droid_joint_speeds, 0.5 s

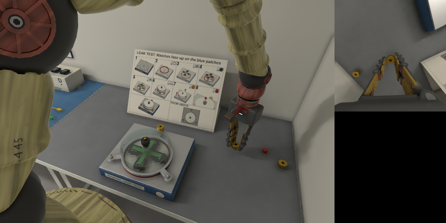R joints 14 29 34 80 0 37 0, 626 -149 842, 0 0 -100, 25 97 0, 25. Torso joints 234. Base. Camera 66 -241 1393, 65 45 -61, 56 -83 -3

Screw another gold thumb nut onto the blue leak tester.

[0.00, 0.00, 0.00, 0.00, 0.00, 0.01, 0.00, 1.00, 0.000, 0.000, 0.000, 0.000]
